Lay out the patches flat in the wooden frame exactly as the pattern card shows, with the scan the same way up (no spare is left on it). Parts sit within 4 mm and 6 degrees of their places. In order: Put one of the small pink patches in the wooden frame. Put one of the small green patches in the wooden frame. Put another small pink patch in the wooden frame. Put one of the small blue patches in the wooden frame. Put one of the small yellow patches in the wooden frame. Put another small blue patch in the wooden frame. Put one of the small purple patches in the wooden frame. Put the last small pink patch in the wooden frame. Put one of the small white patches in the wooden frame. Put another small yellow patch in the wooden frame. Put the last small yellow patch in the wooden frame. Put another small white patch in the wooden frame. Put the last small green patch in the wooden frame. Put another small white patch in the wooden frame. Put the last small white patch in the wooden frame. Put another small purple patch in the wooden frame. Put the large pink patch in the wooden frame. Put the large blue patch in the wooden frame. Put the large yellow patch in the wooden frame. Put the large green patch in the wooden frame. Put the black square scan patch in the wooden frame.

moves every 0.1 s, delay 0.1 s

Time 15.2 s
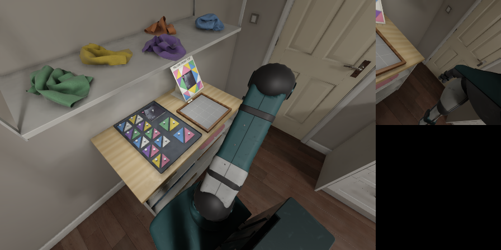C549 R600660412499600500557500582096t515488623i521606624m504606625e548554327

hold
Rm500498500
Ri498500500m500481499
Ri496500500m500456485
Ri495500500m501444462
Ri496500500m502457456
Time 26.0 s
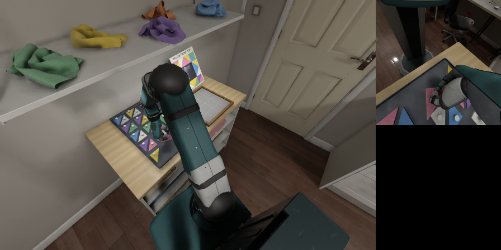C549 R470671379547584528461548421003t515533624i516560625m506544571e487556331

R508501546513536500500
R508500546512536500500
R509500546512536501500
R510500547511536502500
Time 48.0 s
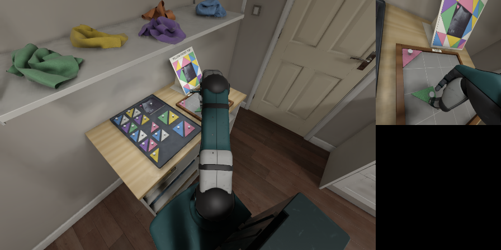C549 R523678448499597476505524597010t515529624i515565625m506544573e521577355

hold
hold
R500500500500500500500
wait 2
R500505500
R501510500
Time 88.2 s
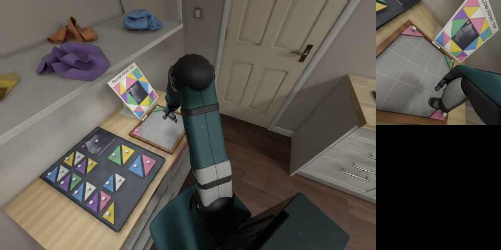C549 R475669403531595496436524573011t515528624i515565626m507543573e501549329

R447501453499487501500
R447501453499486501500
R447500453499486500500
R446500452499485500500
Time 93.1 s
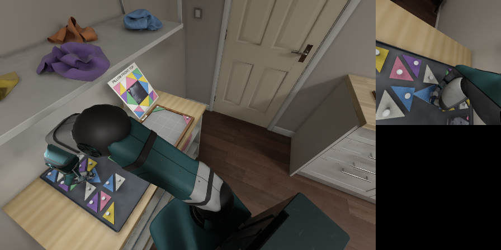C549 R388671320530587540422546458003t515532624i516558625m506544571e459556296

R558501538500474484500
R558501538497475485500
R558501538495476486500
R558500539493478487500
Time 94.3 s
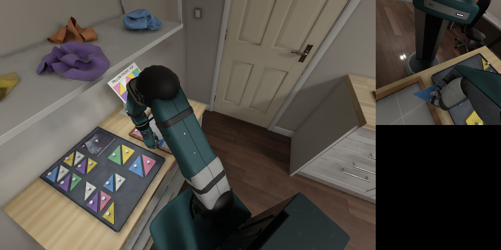C549 R460671367521591536508535407003t515532624i516558625m506544571e482553324

R515526510494496501500
R505525503498499500500
R503518500500501500500
R502511499
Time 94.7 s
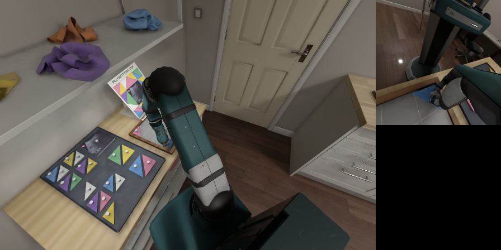C549 R470680373517595526515524404003t515533625i516559626m506544571e484559334

R501505499
R500502499
R500501500
hold
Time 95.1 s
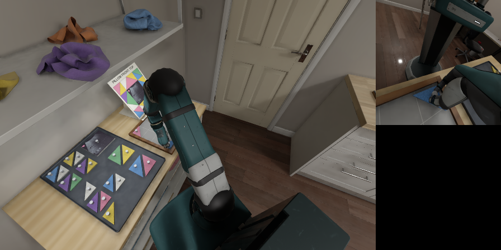C549 R470683372517595526514524404003t516533625i516559626m506544571e484561335

hold
R501501497500499500500
R502500494500498501500
R503500492500498501500
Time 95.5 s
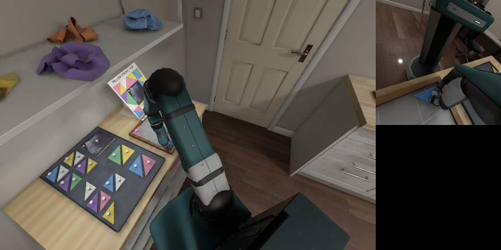C549 R470683372516595526514524404004t516532625i516558626m506544571e484561335

R503500493
R502500495500499500500
hold
hold
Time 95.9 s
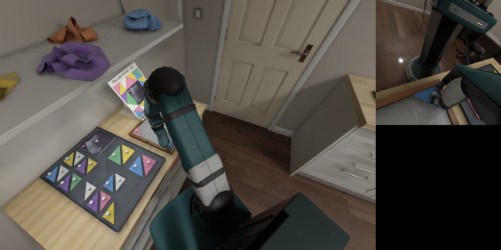C549 R471683369515595527516525404004t516532625i516558626m506544571e484559334

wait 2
Rt500502500i500499500
Rt500499500i500499500
Rt500498500i500502500
R500501500t500496500i499504500
Rt500496500i499505500
Rt500497500i499505500
Rt500499500i500505500m500500501
hold
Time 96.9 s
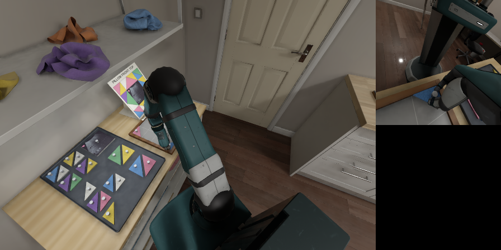C549 R471683369515595527516524404010t516528625i515561626m506544571e484559334

Ri500504500
Ri499504500
R500494500i499505500m500500501
R500484500t500500499m500500502
R495472498502502499500i500501500
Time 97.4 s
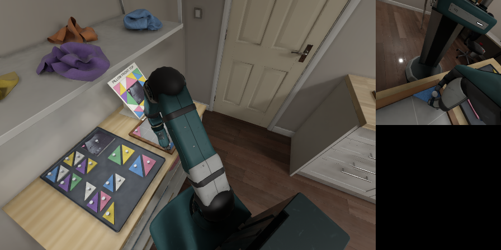C549 R471682369515595527516524404012t516528625i515566625m506544572e485558333

R485462495505506497500i500498500
R469466491511514496500t499500500m500500501
R451483486518524495500
R440497484520531497500
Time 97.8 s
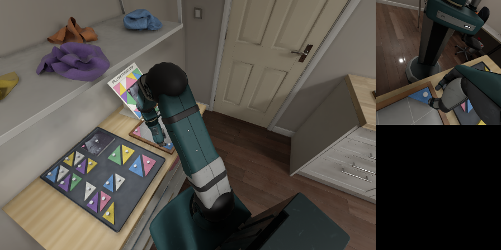C549 R465669368521592533508532406012t516528624i515567625m506544573e485552325

R438502484519534499500
R442502487517535502500
R444501488516536505500
R445501490514537507500
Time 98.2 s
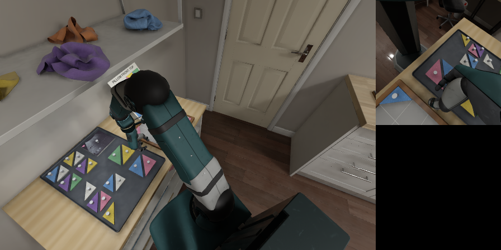C549 R440668361542581541468556424012t515528624i515566625m506544574e475553318

R446501490511538509500
R448500491509538510500
R449500490507538511500
R450500490505538512500
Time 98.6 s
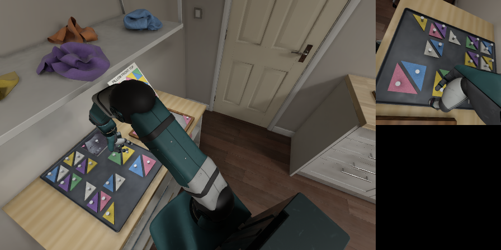C549 R418668356553580528430560462012t515528624i515566625m506544574e467556315

R451500491503538513500
R452499491502538514500
R453499490500538515500
R454500490498537516500
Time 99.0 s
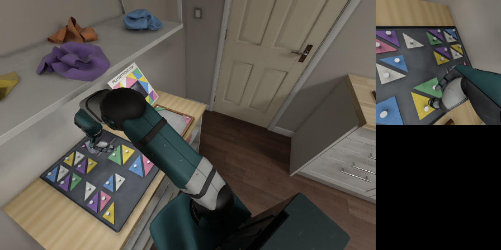C549 R397668351548588504413548509012t515528624i515566625m506544574e462560312

R455500490496537516500
R457505491494535517500
R459512491493534517500
R467522492494527514500
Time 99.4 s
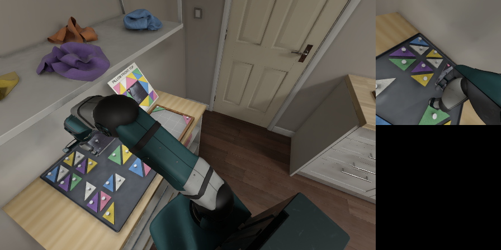C549 R378668346523595480420531552012t515528624i515566625m506544574e458563311

R480529495496516509500
R491527498498507505500
R497516500
R500507500
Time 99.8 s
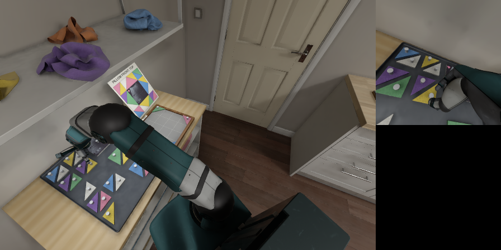C549 R367678344503595470433525570012t515528624i515566625m506544574e453570311

hold
hold
hold
R501506501
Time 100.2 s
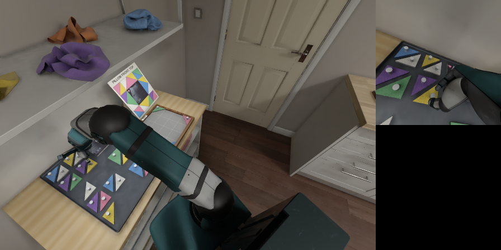C549 R367680344502595470433524570012t515528624i515566625m506544574e452571311

R501511501
R501513501
R500511501t500505500i500496500
R500507501
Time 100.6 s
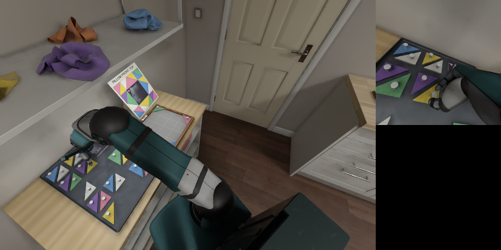C549 R367684344503595470433524570012t515528624i515566625m506544574e451573312

R500504500i500495500
Rt500504500i500495500
R501501500t500504500i500495500
Rt500504500i501495500
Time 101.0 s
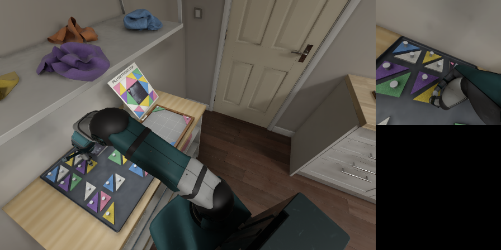C549 R367686344502595470433524570004t515533624i515561626m506544574e450574312

Rt500502499i500497499
Rm500500498
Rm500500497
R500498500
R501488501
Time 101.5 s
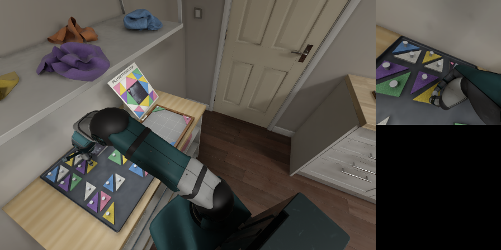C549 R367686344502595470433524571003t515533624i516559625m506544573e450574312

R503476503500500500500
R513467512501500499500
R524465522502499498500
R535475533504498497500
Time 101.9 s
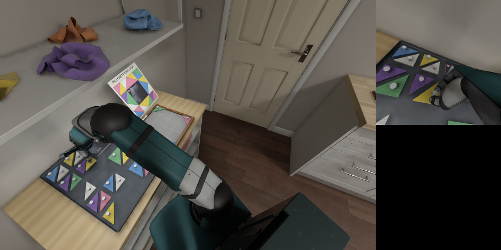C549 R370677346503596471433524571003t515533624i516559625m506544571e454569312

R544488540504498497500
R548497544504498496500
R548499546504498496500
R548500546504498495500
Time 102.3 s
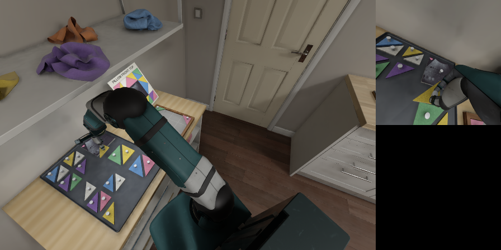C549 R387671361507597476433522570003t515533624i516559625m506544571e464561316

R549500546504498495500
R549500546504499495500
R550500547504499495500
R550501547504499495500
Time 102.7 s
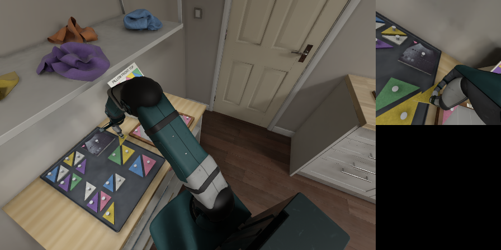C549 R407671380514597482433523570003t515533624i516559625m506544571e472559323

R547504544504499495500
R538515536503499496500
R527526525502499497500
R516528515
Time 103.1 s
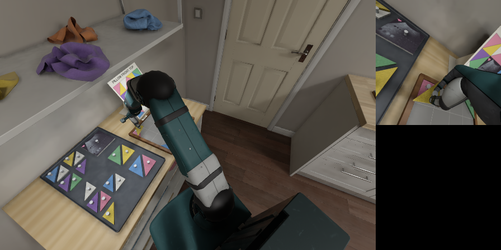C549 R425673397520597487433524570003t515533624i516559625m506544571e478560331

R509522508
R504513503
R502506502
R501503501500501500500
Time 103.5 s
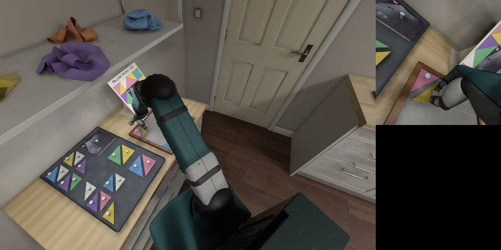C549 R430682401522597488433524570003t515533624i516559625m506544571e478565336

hold
R500501500500500500500
hold
hold
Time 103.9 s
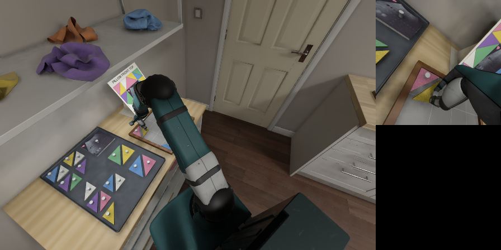C549 R430683401522597488433524571004t515533624i516559625m506544571e478566336

R500500500500502500500
R499500500499503501500
R498500500499504501500t502503500i500499500m500500499
R498500499499505501500
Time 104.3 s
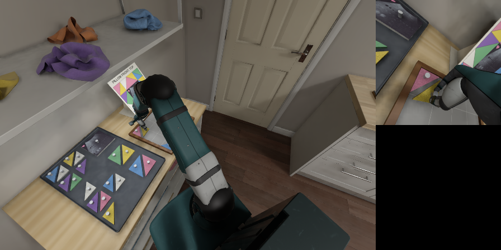C549 R430683401521597487435524572004t515533624i516559625m506544571e478566336

R498500499499505502500
R497500499499505502500
R496500499499504501500
R496500499499502501500
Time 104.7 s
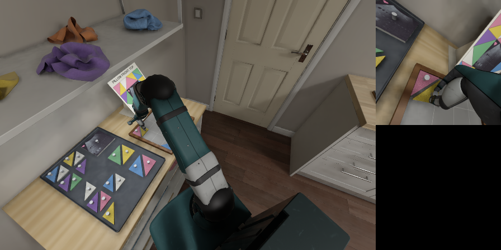C549 R429683401517597484439524576004t515533625i516559626m506544571e477566336

R497500499499501500500
R498500499
hold
hold
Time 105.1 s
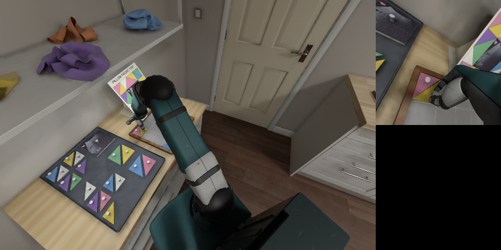C549 R427683400517597482441524577003t515533625i516559626m506544571e477566336

hold
Rt500501500i500499500
Rt500499500i500499500
Rt500498500i500502500
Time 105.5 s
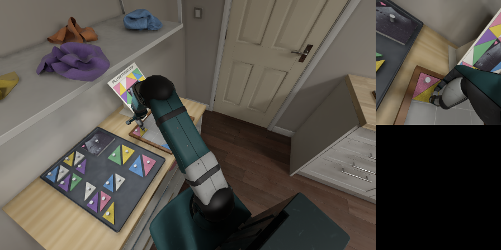C549 R427683400517597482441524577004t515533625i516560626m506544571e477566336

Rt500497500i499503500
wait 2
Ri500503500
hold
Ri500503500
hold
Rt500507499i500496500m500499504
hold
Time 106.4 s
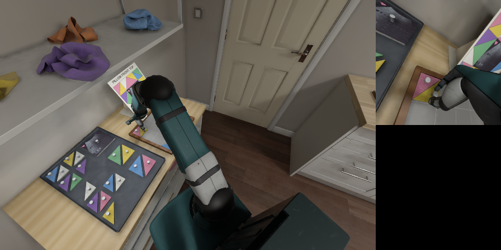C549 R427683400517597482441524577008t515530625i516563625m506544571e477566336

Rt500506500i500495500m500500503
Rt500501500i500498500
Rt500502499i500497499m500500499
Rm500500497
hold
R500500500501498500500
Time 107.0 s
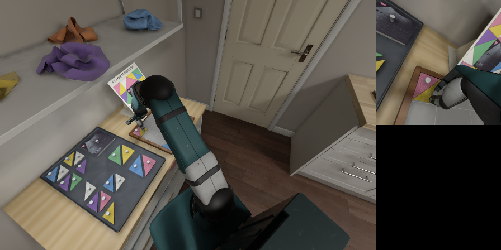C549 R427683400517597482441524577003t515533624i516560626m506543573e477566336

R500500500501497499500
R500500500501496499500
R500500500501496499500
R500500500501497499500
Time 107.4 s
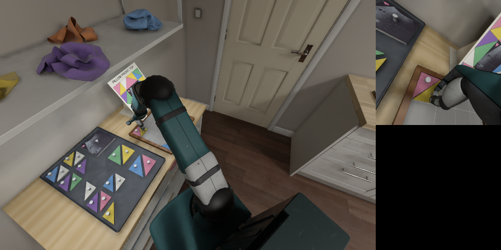C549 R427683400518597484438524575003t515533624i516560626m506544571e477566336

R500500500500498499500
hold
hold
hold
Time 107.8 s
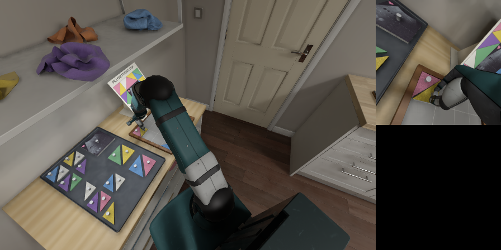C549 R427683400520597485436525573004t515532624i516560626m506544571e477566336

Rt500501500i500499500
Rt500499500i500499500
Rt500498500i500502500
Rt500496500i500504500
hold
Rt500498500
Ri499503500
Ri499503500
R500495500t500499500i499504500
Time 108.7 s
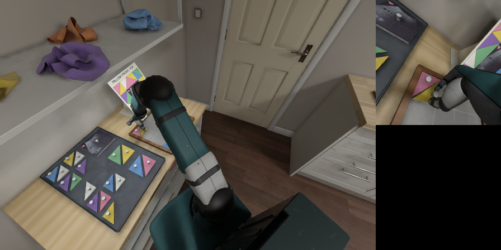C549 R427683400520597485436525573008t515529624i516562625m506544571e477566336

R500486500i499504500
R499474497499503501500i500502500m500500501
R498465490496508501500m500500502
R495468481491516502500i500499500
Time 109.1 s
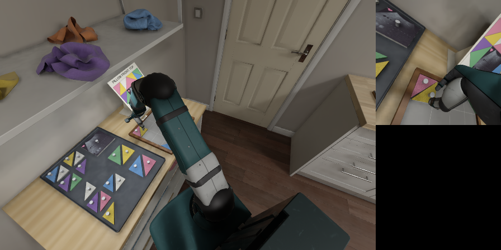C549 R427676399518597483438525574011t515529624i515566625m506544572e478563334

R491483470486525502500m500500502
R489497463483531501500
R488501460483533500500
R488501459484534498500
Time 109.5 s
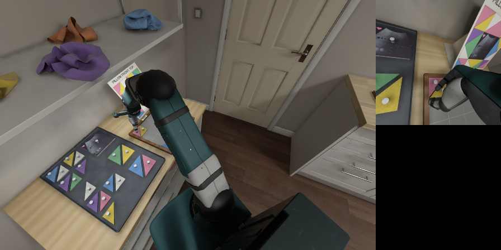C549 R423669386505591460467539586011t515528624i515565625m506543574e478558328

R487501457485535497500
R487501456487535495500
R487501455488535493500
R487501453489535490500
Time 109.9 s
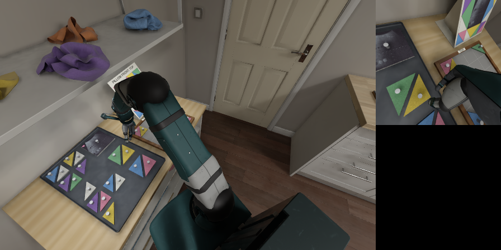C549 R417669367485582445512557581011t515528624i515565625m506543574e475556323

R486500452491535488500
R485500450494534487500
R484499449496534485500
R484499448499533483500
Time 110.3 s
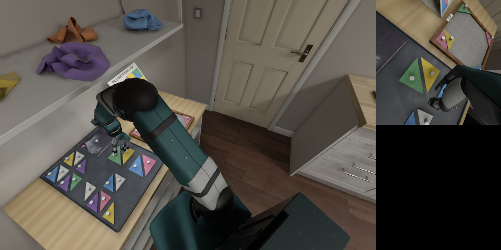C549 R410669347470580447558559557011t515528624i515565625m506543574e469556316

R483499447502532481500
R483502448505530480500
R483508451508528481500
R487517463508521485500
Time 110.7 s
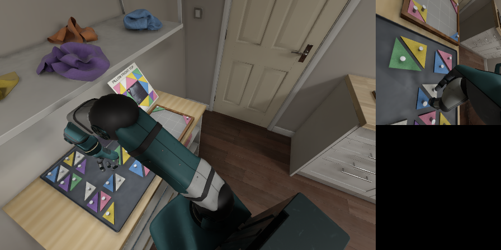C549 R402670325473590465590537524011t515528624i515565625m506543574e460559306

R492525479505512491500
R497523493502505496500
R500514500
R501506502
